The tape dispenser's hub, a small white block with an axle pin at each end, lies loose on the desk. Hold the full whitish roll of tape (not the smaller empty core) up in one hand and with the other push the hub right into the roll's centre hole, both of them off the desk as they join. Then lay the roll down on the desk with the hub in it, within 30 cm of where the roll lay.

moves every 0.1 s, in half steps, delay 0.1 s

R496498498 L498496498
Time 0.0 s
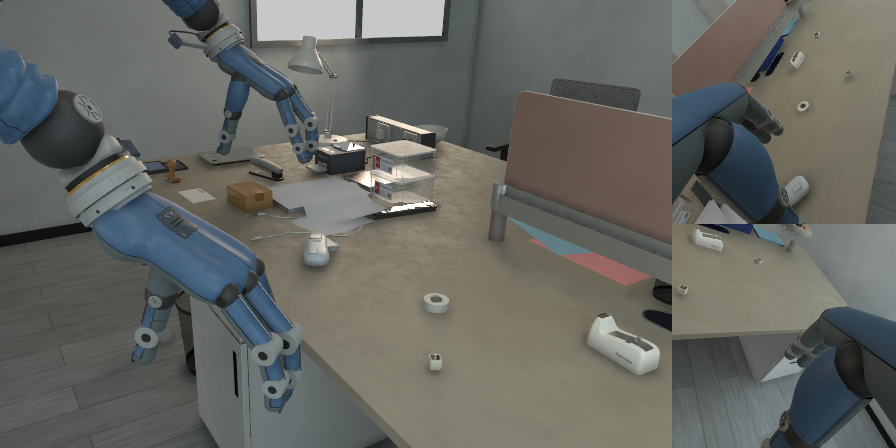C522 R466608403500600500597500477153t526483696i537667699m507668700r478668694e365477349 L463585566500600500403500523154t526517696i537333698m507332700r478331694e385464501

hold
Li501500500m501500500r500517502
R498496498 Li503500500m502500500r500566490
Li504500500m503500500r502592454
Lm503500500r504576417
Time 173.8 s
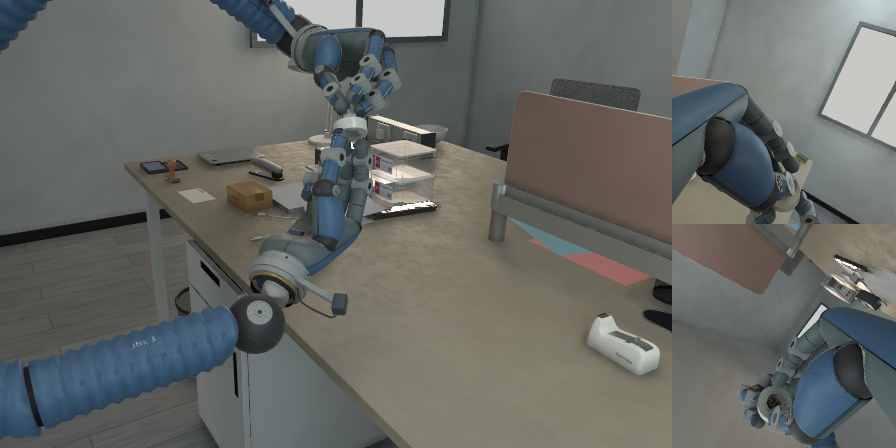C522 R505562482516409538538541583029t526547698i542602700m511602699r482564606e380611383 L507544490494549413407529523000t527440697i541416699m511412699r481434597e399475515

L498490498
Rt500501500 L498490500
hold
hold
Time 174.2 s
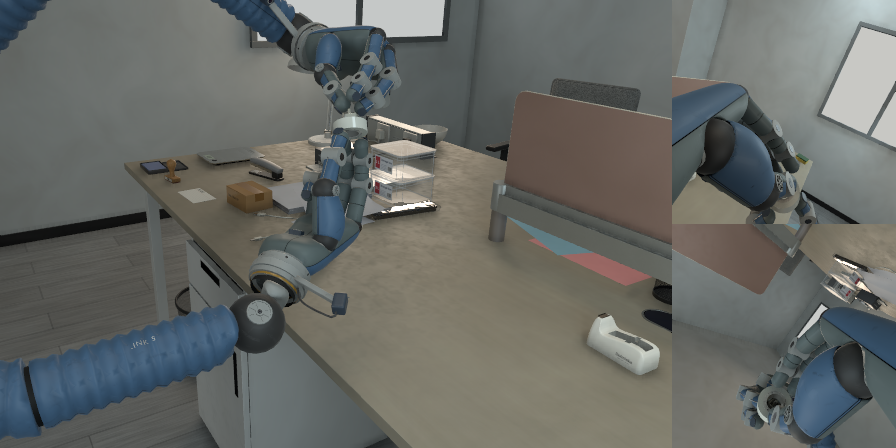C522 R505562482516409538538541583029t527547698i542602700m511602699r482564606e380611383 L507543490494549413407529523000t527440697i541416699m511412699r481434597e399475515

Lt500498501i501501501m500503501r500501509
hold
Lt500497501m500503501
Lt499500500i500501500m500501500
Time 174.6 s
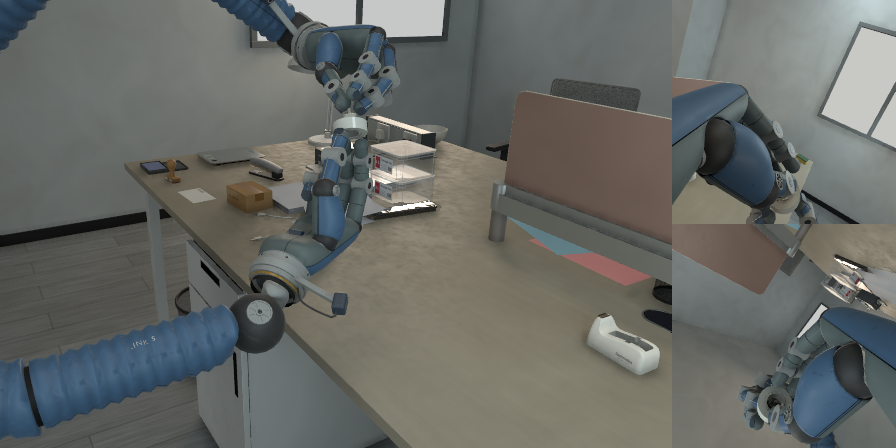C522 R505562482516409538538541583028t527548698i542602700m511602699r482564606e380611383 L507543491494549413407529523000t527439698i542416700m511414700r482435605e399475515

Lt500498499i499502499m500501499r500500498
Lr500500495
Lt500496499i500503499m500502499
Lr500499496
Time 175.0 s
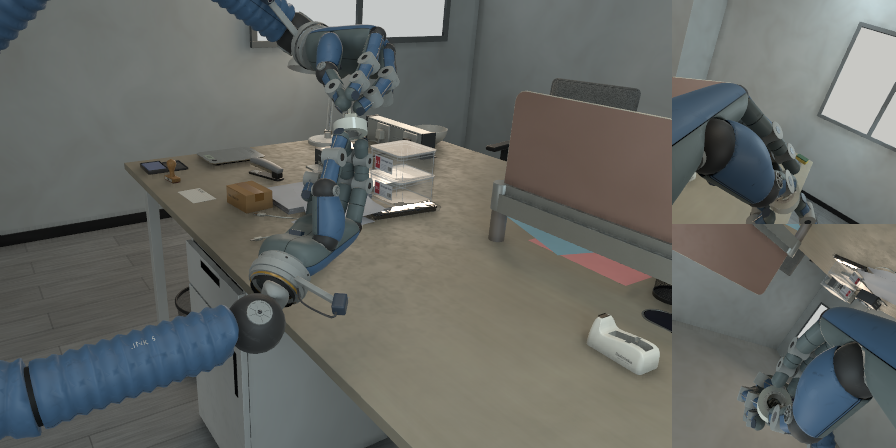C522 R505562482516409538538541583028t527548698i542602700m511602699r482564606e380611383 L507543491494549413407529523000t527438698i541418699m511415699r482435604e399475515

Lr500499497
Lr500499497
hold
hold
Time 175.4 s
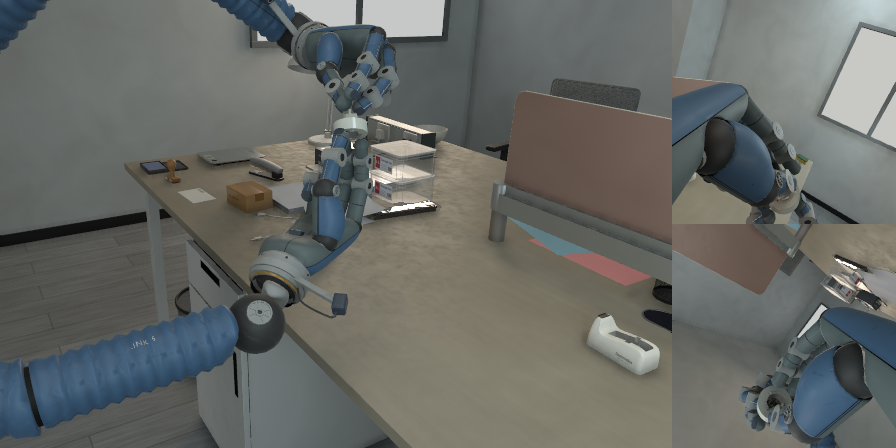C522 R505562482516409538538541583028t527548698i542602700m511602699r482564606e380611383 L507543491494549413407529523000t527438698i542419699m511416699r481434598e399475515

Ri501500499 L496492498t500498499i499499500m499500500r500500501
L496486500t500499500i500497500m500499500r500501504
L496484500506502496500t500508500i500490501m500490500r500502508
L496486500514504489500t500503500i500494500m500497500r500501507
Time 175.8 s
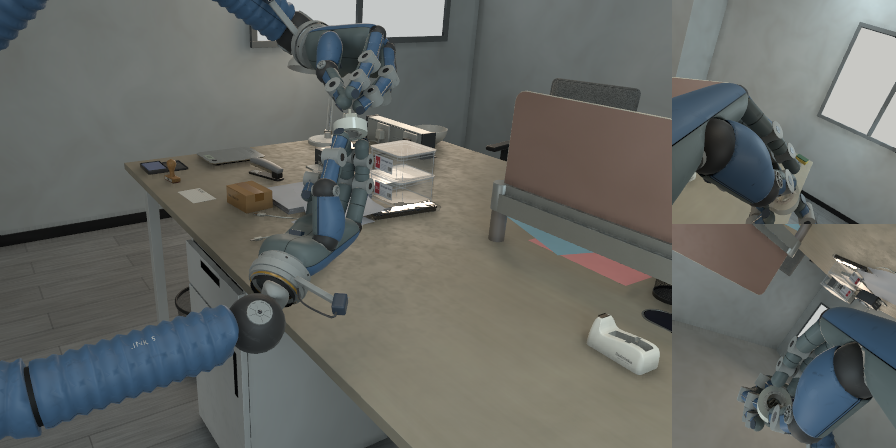C522 R505562482516409538538541583028t527548698i542602699m511602699r482564606e380611383 L507542491494549413407529523000t527437698i542417699m511415699r482435601e398474515

Ri499500501 L494490498519506485500t500508500i500489500m500491500
L494492498521508485500t500501500i500496500m500498500
L494494496521508485500t500509500i500489500m500490500
L494496496523508483500t500502500i500497500m500498500
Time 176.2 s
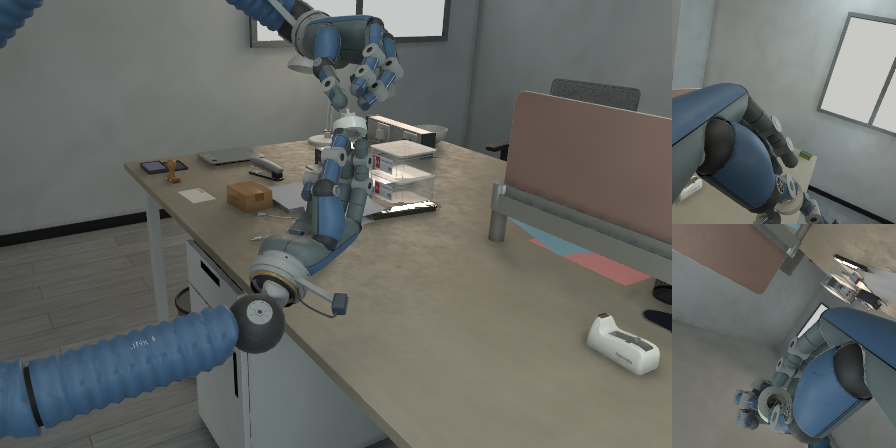C522 R505562482516409538538541583028t527548698i542602700m511602699r482564606e380611383 L507542491495558419410534529012t526444698i542406700m511406699r481435606e397473513

L494498494523508483500t500509500i500491500m500491500
L492498494523508483500t500502500i500498500m500498500
L492498494523508483500t500510500i500491500m500490500
L492500492523508483500t500502500i500498500m500498500
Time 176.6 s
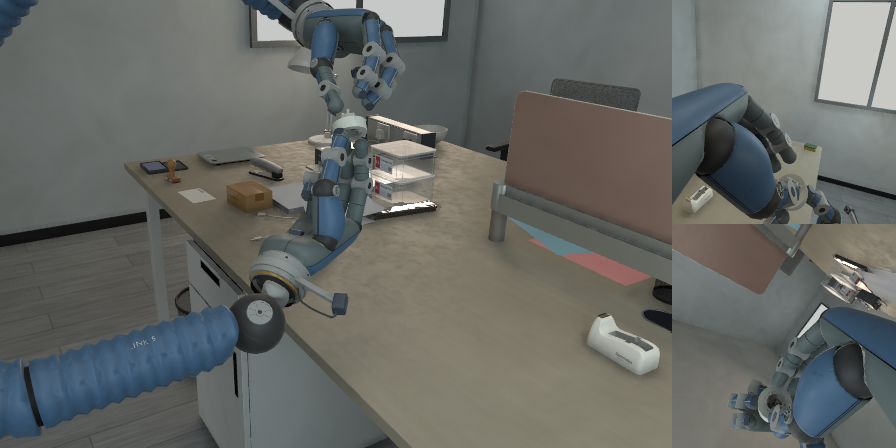C522 R505562482516409538538541583028t527548698i542602700m511602699r482564606e380611384 L507543491498569427415538538027t526451698i542399700m511399699r481435607e396472509

L494504490521508483500t500509500i500491500m500491500
L494506490521508485500t500502500i500498500m500499500
L493506488521508485500t500510500i500491500m500491500
L494506490523508485500t500512500i500489500m500489500
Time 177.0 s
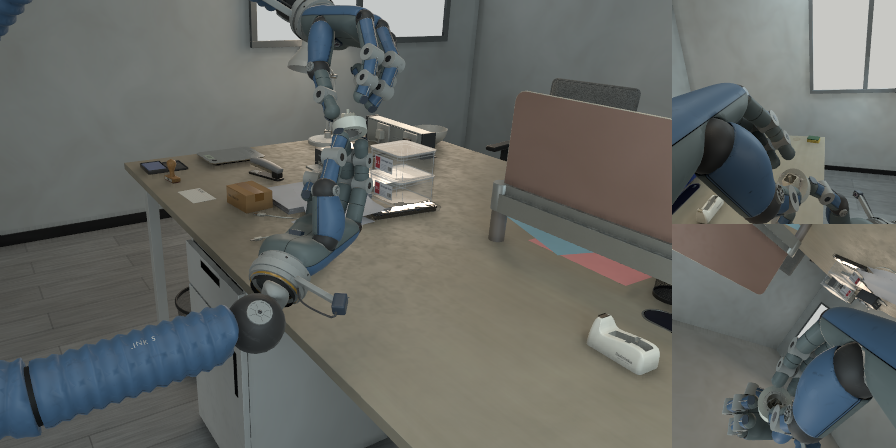C522 R505562482516409538538541583028t527548698i542602700m511602699r482564606e380611384 L506545491502578437421540546041t526459698i542391700m511392699r481435607e395471504

L494504490517506487500
L496500492512504491500
L496498496
hold
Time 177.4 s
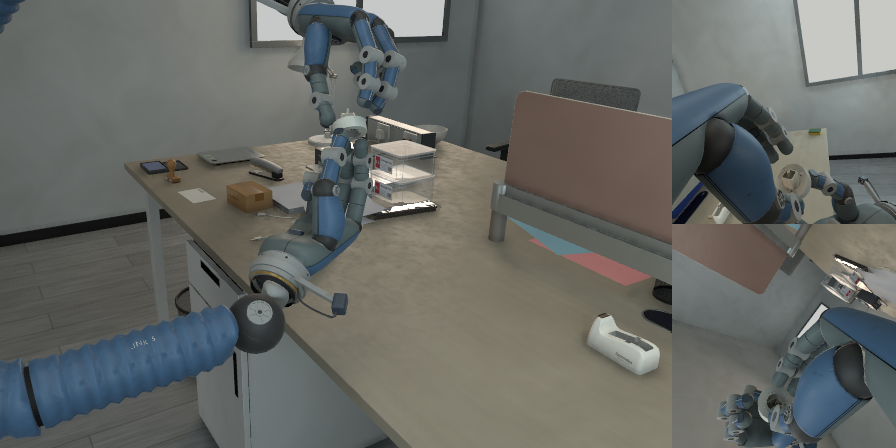C522 R505562482516409538538541583028t527548698i542602700m511602699r482564606e380611384 L506546490506583444425541553063t526470698i542381700m511381699r481435607e393470500

hold
hold
L494500498494488502500
L490504498488476505500e490492496
L488508499484466505500
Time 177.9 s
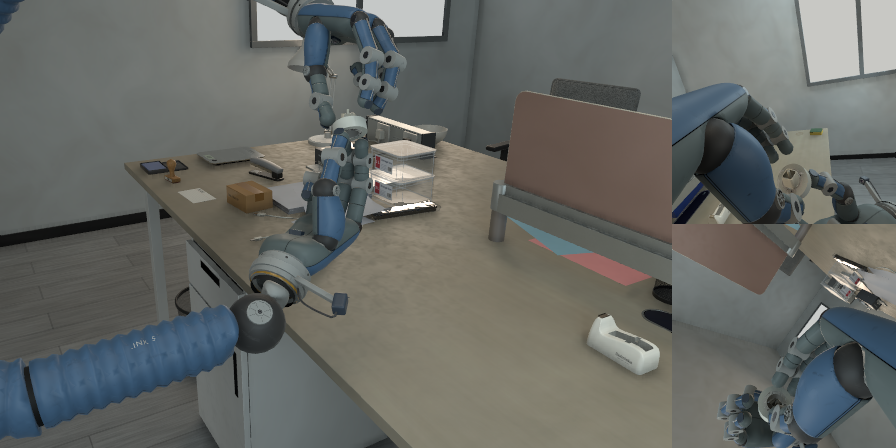C522 R506562482516409538538541583028t527548698i542602700m511602699r482564606e380611384 L506546490507582444424541550064t526470698i542380700m511381699r481435607e393470499

L486508497484466505500
L490510494490474504500
L495514488
L501516484
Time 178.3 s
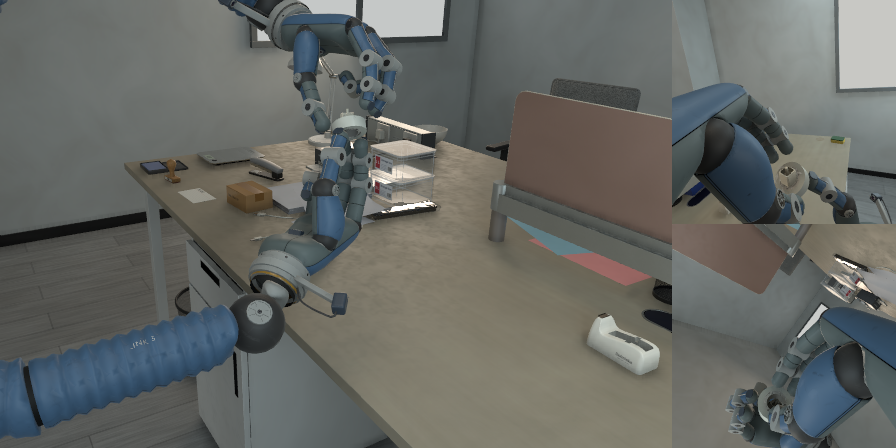C522 R505562482516409538538541583028t527548698i542602700m511602699r482564606e380611384 L505548490516577439415542531064t526470698i542380700m511380699r481435607e387466496

L501514484
L499512488
L498506490
hold
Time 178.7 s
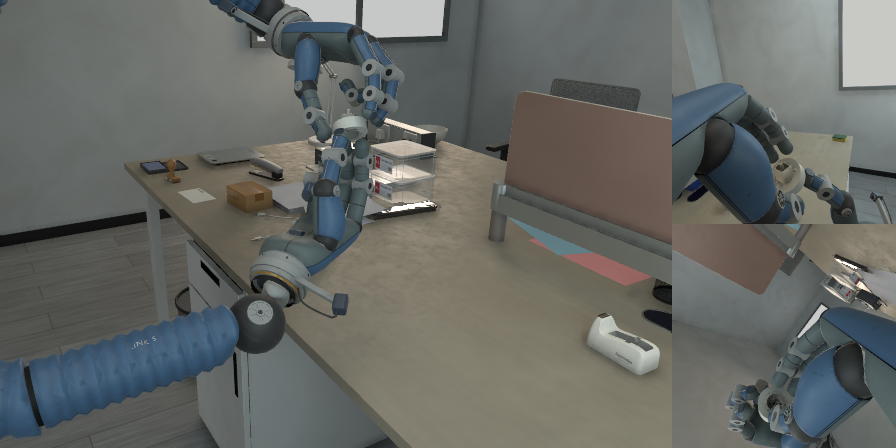C522 R506562482516409538538541583028t527548698i542602700m511602699r482564606e380611384 L506551487516578439415542531064t526470698i542380700m511381699r481435607e388466494

hold
hold
hold
Lt500496500i500504500m500504500
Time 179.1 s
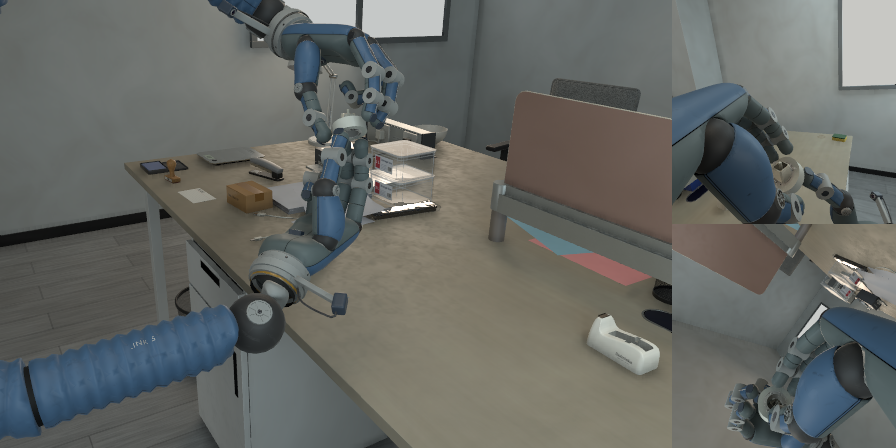C522 R505562482516409538538541583028t527548698i542602700m511602699r482564606e380611384 L506552487516578439415542531064t526470698i542380700m511381699r481435607e388467494

L498496498i500501500m500501500r500500499
Li500502500m500502500r500501500
Lt500498500r500500499
L498496498t501495500i500502500m500502500r500500497
Lt500499500i500501500m500500501r500499500
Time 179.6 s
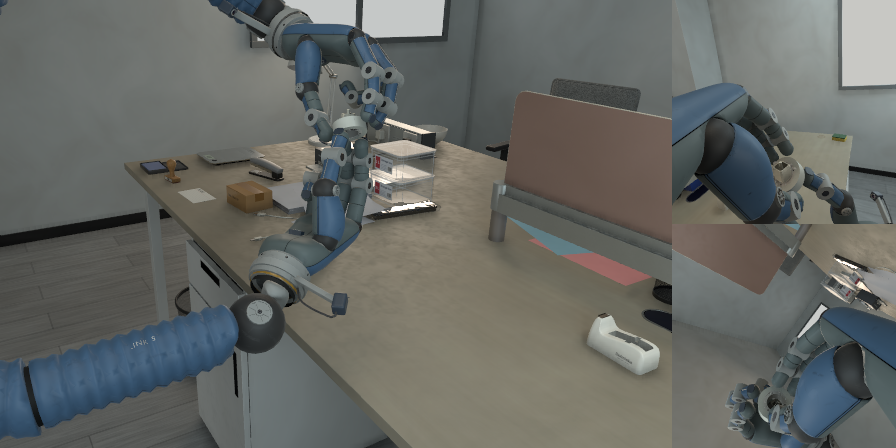C522 R505562482516409538538541583028t527548698i542602700m511602699r482564606e380611384 L506552487516578439415542531057t526466698i542383700m511383699r481436606e388467494

Lt500497500i500502500m500502500r500500499
Lt500497500i500504500m500505500r500500502
Li500504500
Lt500501500i500504500m500505500
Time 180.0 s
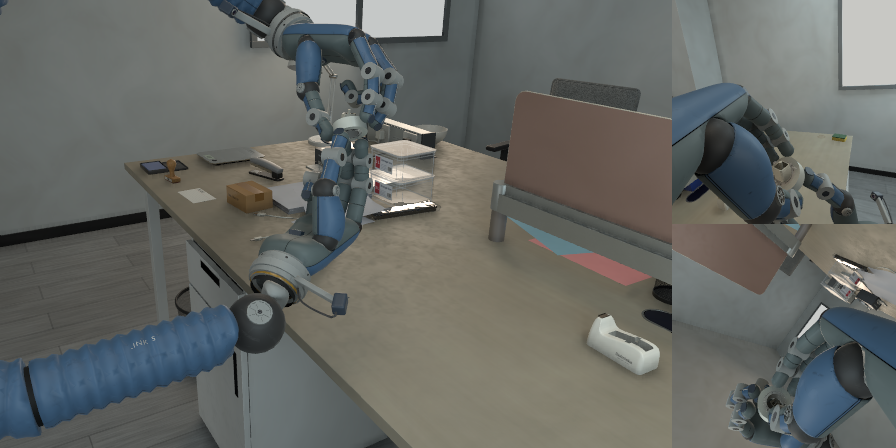C522 R505562482516409538538541583028t527548698i542602700m511602699r482564606e380611384 L506552487516578439415542531051t527463698i542386700m511386699r481435605e388467494

Li500504500m500505500
Li500504500m500505500
Li500505500m500500499
Rm501499500 Lt500498500i500501500m500502499
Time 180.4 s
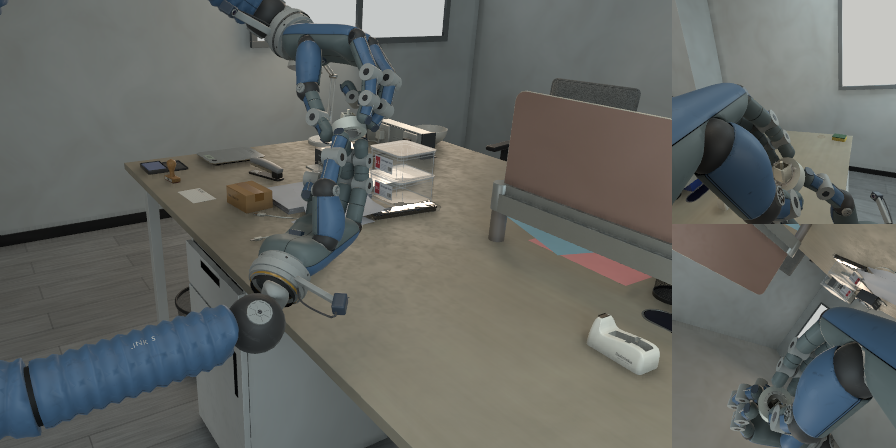C522 R505562482516409538538541583029t527548698i541602700m511603700r482564606e380611384 L506552487516578439415542531049t527465698i542390700m511390700r481435606e388467494

Lt500494499i500501499m500503499r500500498
Lt501491499i499503499m500505499r500500495
Lt501490498
Lr500500495
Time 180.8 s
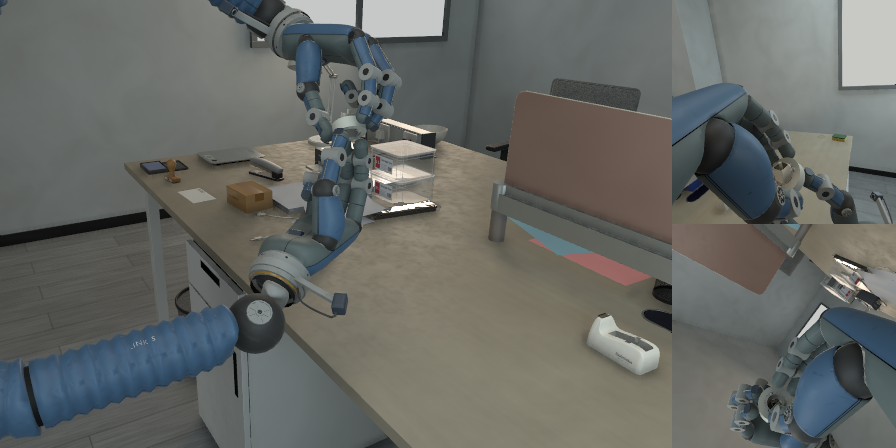C522 R505562482516409538538541583028t527548698i541602700m512602700r482564606e380611384 L506552487516578439415542531047t527464698i542391699m511391699r481435604e388467494

Lr500500495
Lr500499495
Rm499499500 Lr500499496
Lt500492499r500499496
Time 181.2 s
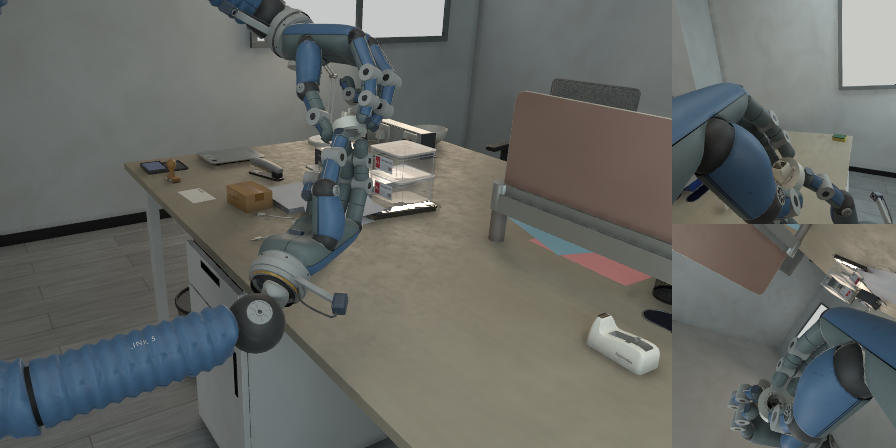C522 R505562482516409538538541583028t527548698i541602700m512603700r482564606e380611384 L506552487516578439415542531046t527463698i542391700m511390700r481435597e388467494

Lr500499496
hold
Lm500505499r500498497
L496494498
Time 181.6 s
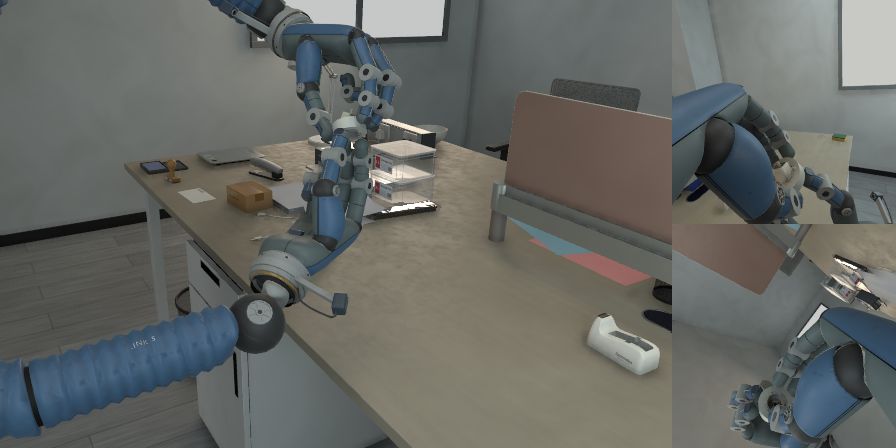C522 R505562482516409538538541583028t527548698i541602700m511602700r482564606e380611384 L506552487516578439415542531046t527463698i542391700m511390700r481433592e388467494

Rm501499499 L496488500502498500500t500491499r500498498
L496478500506496502500i500505499m499506498
L498470498514492505500
L498464494524490507500t501490498
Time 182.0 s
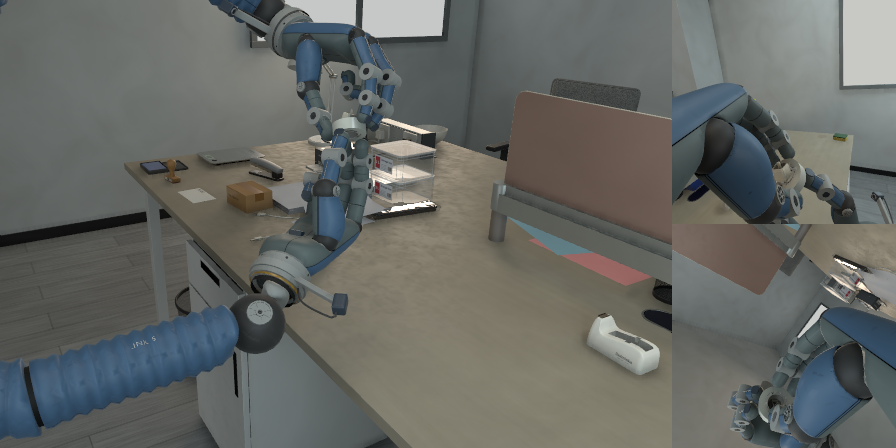C522 R506562482516409538538541583028t527548698i542602700m511602699r482564606e380611383 L506551487516578440414541531046t526463698i542391700m511391700r481431590e387466493

L500462492530488509500
L500462492532488508500i500501500m500505499
Ri500499499 L502466490532486508500t501493499m500501500
Rm499500500 L502470492532486508500t500498500r500501502e483510439
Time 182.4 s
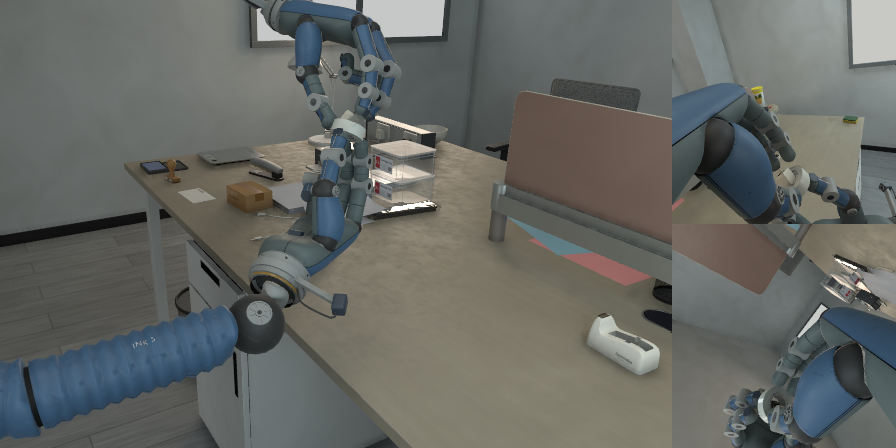C522 R505562482516409538538541583030t526547698i542603700m512602699r482564606e380611384 L506546488515587453410532531036t527458697i542396699m510397698r481431590e382465483

L502472490532486508500t500500501r500502504e480504453
L500472492532486508500t500498500i500501500m501501500r500501503e478500465
Rt500502500i500498500 L500472490532486508500t500496499i500502500m500502500r500500501e482502467
L500478492524490505500t499498501i500502501m500502501r500503514e493506476
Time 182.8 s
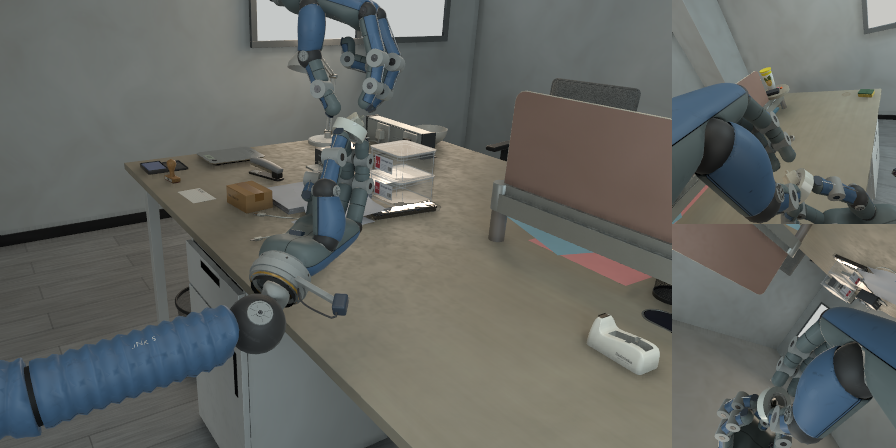C522 R505562482516409538538541583030t526547698i542603699m511602699r482564606e380611384 L507543487512595471406521528032t527455697i542396699m511397698r481432593e376465473

Li500502501m500502501e503508488
L498494498t500499501i500503500m500503501
Lt500496500i500505500m500504500
Lt500495500i500505500m500504500
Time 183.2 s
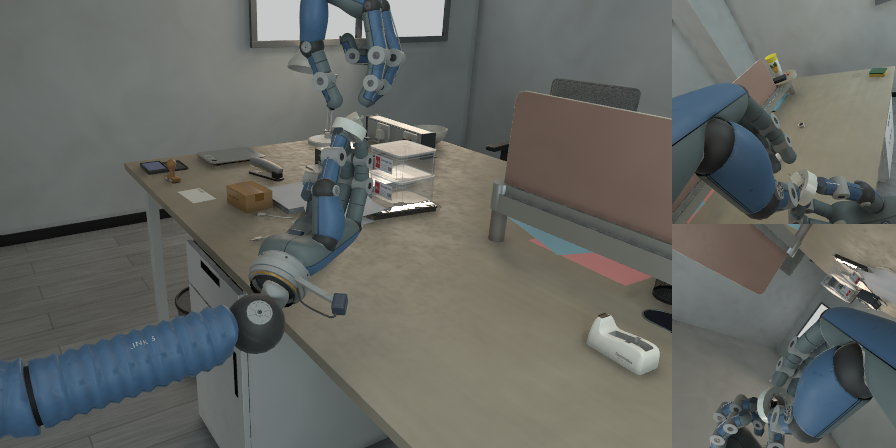C522 R505562482516409538538541583029t526547698i542603700m511602699r482564606e380611384 L507541487511598481405515526027t526452698i542399700m511400699r482436606e373464469

Rt500503500i500498500 Lt500496500i500504500m500505500
Rt500503499 Lt500496500i500505500m500504500
Lt500496500i500505500m500505500
R496496498i499497499 Lt500496500i500505500m500504500
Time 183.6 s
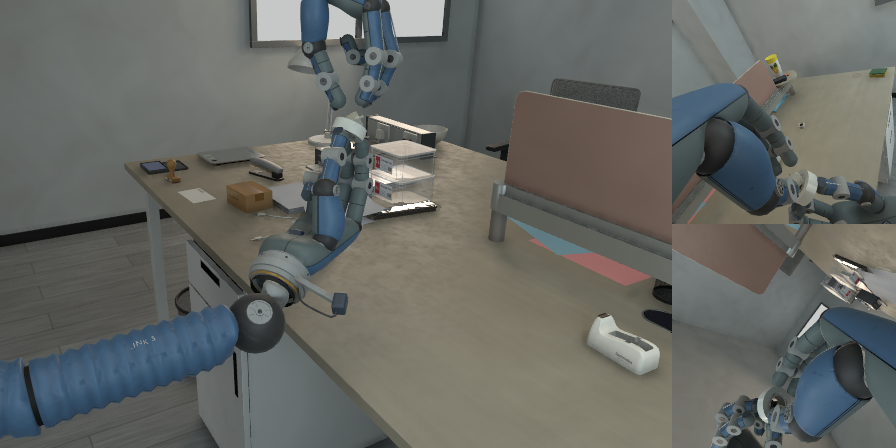C522 R505562482516409538538541583029t526547698i542603700m511602699r482564606e380611384 L507541487511598481405516526016t527447698i542405700m511406699r481435607e373464469

Rt501503499 Lt500496500i500505500m500504500
Lt500496500i500505500m500505500
Lt500496500i500505500m500505500
Lt500496500i500505500m500505500
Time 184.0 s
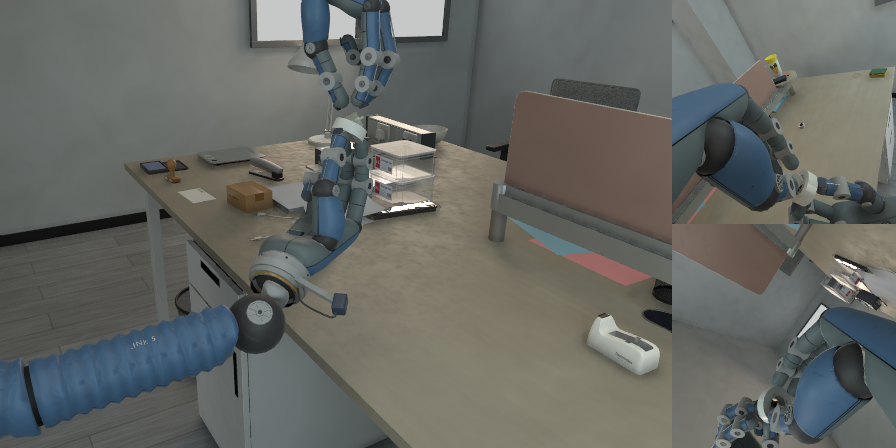C522 R505562482516409538538541583029t526547698i542602700m511602699r482564606e380611384 L507541487511598481405516526005t527442698i542411700m511411699r481435607e373464469

Lt499495500
Lt499495500
Rt501504499 Lt500499500
Lt500500499r500500499
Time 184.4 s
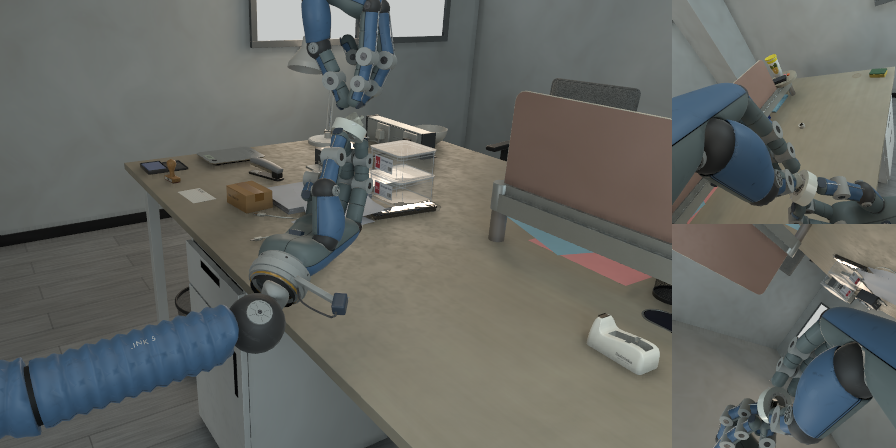C522 R505562482516409538538541583029t526547698i542602700m511602699r482564606e380611384 L507541487511598481405516526000t526436698i542416700m511416699r481435607e373464469

L496490498t500502500i500498500m500498500e515504513
Rt502505500 L498488500500502502500t500503500i500495500m500495500e517500525
L502488502496508506500t500510500i500486501m500488500r500500501
L506492504492514510500t500505500i500494500m500494500r500500501
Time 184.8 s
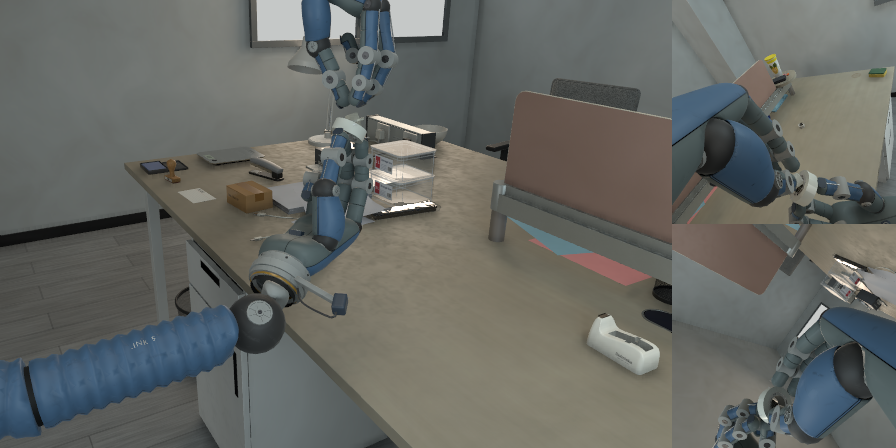C522 R505562482516409538538541583029t526547698i542602700m511602699r482564606e380611384 L507540487510598481405515527000t526439698i542413700m511412699r481435606e372464470

L508498506489518515500t500509500i500491499m500491500
L508502506487520517500t500504500i500496499m500496500
Rt501504499i500496499 L508502504487522517500t500508500i500491500m500492500
L506500504487522515500t500505500i500496500m500496500
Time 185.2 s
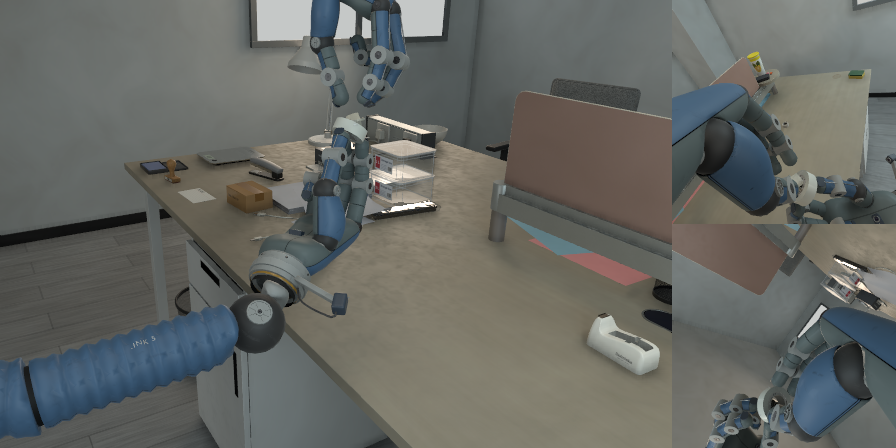C522 R506562483516409538538541583029t527547699i542603700m511602699r482564606e380611384 L508540488499597475407508536020t526448698i542402699m511402699r481435607e380464480

L506502502487520515500t500508500i500493500m500493500
L506502502487520515500t500505500
Rt501505499i499496499 L508504502487520515500t500507500i500493500m500493500
Rt501505498 L506506502485520517500
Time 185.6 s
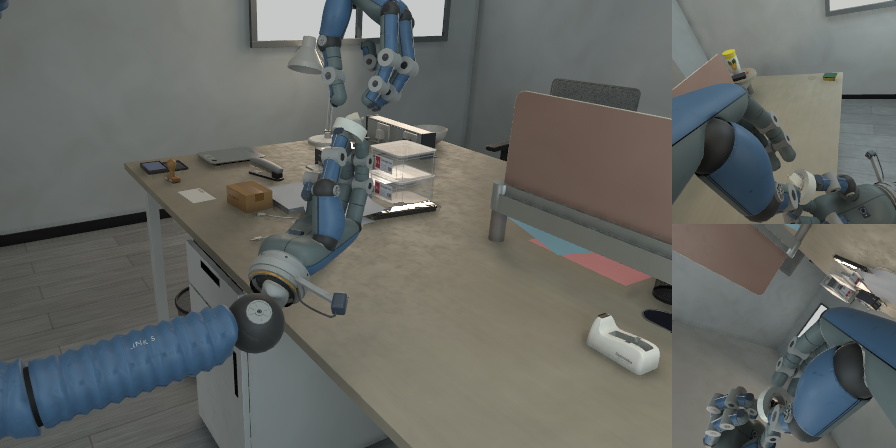C522 R505562482516409538538541583029t527547698i542602700m511602699r482564606e380611383 L509541488487594470412503547035t526456698i542394699m511395699r481435607e390469491

L506508502485520517500t501506500i500494500m500494500
L506508502487520515500t501505500i500495500m500495500
Ri499496499m501500501 L506508500487520515500t500506500i500494500m500494500
L504508498487520515500t500505500m500495500
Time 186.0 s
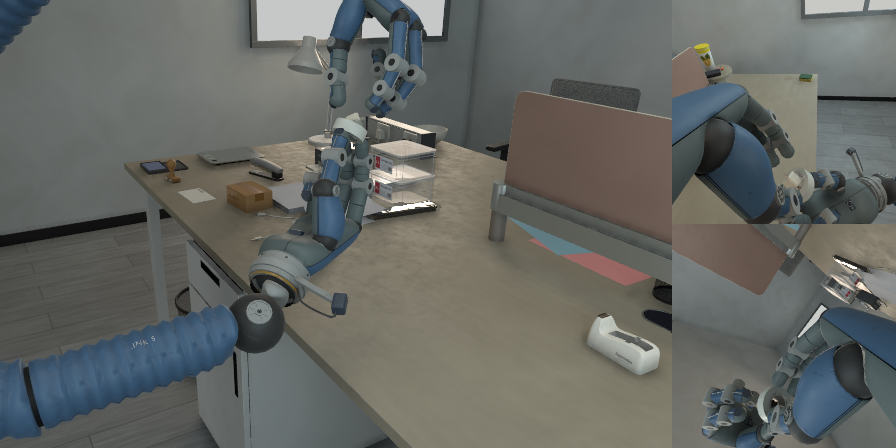C522 R506562483516409538538541583029t527547698i542602700m511602699r482564606e380611383 L510543489474590466418498558049t527463698i542387699m511387699r481435607e400477502

L504510498485520517500t500506500i500494500m500494500
L500512498487518515500
L496514498490512510500
L490512496
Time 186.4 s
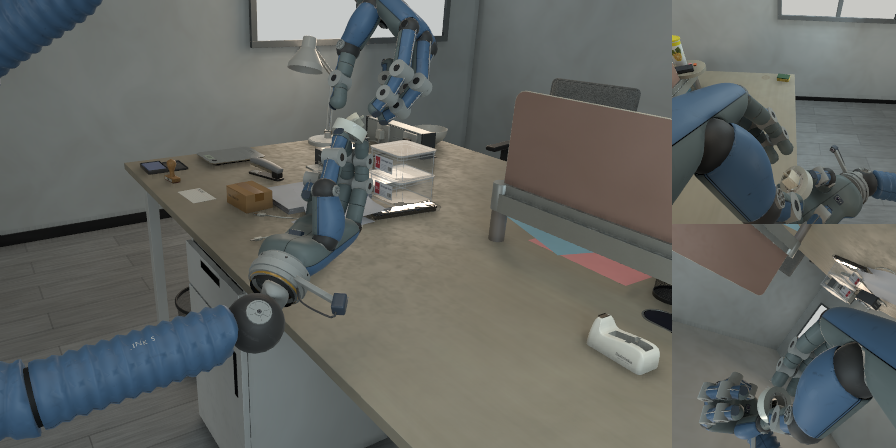C522 R506562482516409538538541583029t526547698i542602700m512602700r482564606e380612383 L511544489461585464426495567062t526469698i542381699m511381699r481435607e411490512

Rt501506499
Rm500500499
hold
R496496498m499500499
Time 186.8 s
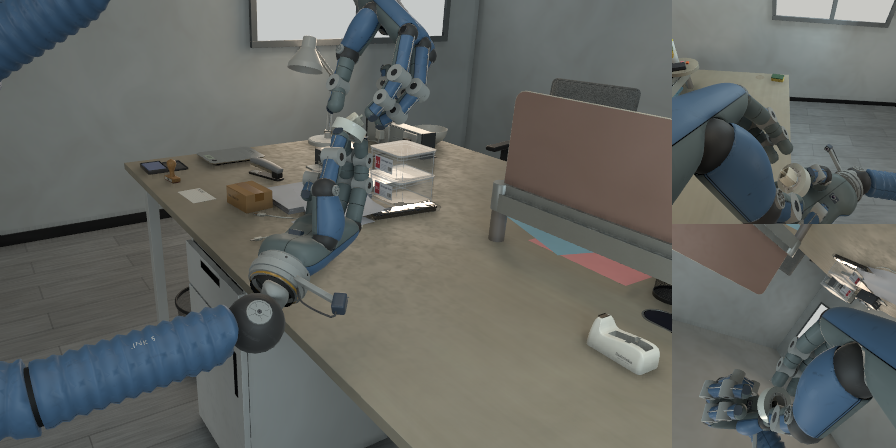C522 R505562482516409538538541583029t526547698i542602700m512602700r482564606e380612383 L510546488460583462427495568063t526469698i542380699m511381699r481435607e413493514

Rt501506499
hold
Ri499495499
hold
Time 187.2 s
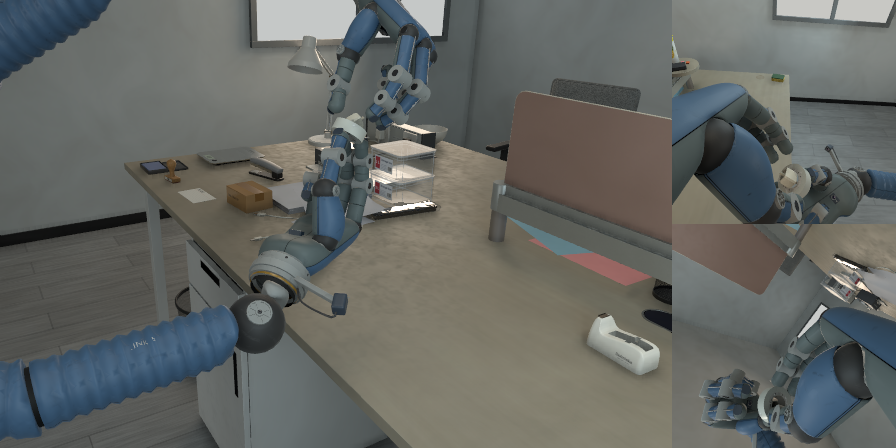C522 R505562483516409538538541583029t526547698i542602700m511602699r482564606e380612383 L510546488460583462427495568063t526469698i542380699m511381699r481435607e413493514

Rm501500501
hold
Ri499495498
Rt501507499
